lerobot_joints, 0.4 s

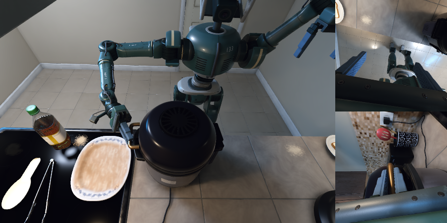R joints 92 88 -102 102 1 18 -23, 546 -376 1169, 84 52 -15, 3 -33 -94, 15. L joints 164 27 -136 74 -33 110 -150, 386 230 1435, 0 0 -100, 0 -100 0, 110. Torso joints 482. Camera 855 -252 1684, -65 3 -76, 0 100 3
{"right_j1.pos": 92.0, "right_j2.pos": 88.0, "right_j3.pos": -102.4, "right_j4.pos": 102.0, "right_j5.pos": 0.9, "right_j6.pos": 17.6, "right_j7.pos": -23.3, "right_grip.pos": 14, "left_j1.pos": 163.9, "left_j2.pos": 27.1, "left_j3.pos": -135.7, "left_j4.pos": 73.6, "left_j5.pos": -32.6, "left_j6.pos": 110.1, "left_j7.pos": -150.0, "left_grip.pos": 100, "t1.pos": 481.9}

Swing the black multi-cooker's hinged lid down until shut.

{"right_j1.pos": 91.3, "right_j2.pos": 88.1, "right_j3.pos": -102.9, "right_j4.pos": 101.6, "right_j5.pos": 1.6, "right_j6.pos": 18.9, "right_j7.pos": -24.5, "right_grip.pos": 8, "left_j1.pos": 163.9, "left_j2.pos": 26.8, "left_j3.pos": -135.6, "left_j4.pos": 73.3, "left_j5.pos": -32.5, "left_j6.pos": 110.3, "left_j7.pos": -150.0, "left_grip.pos": 100, "t1.pos": 481.2}
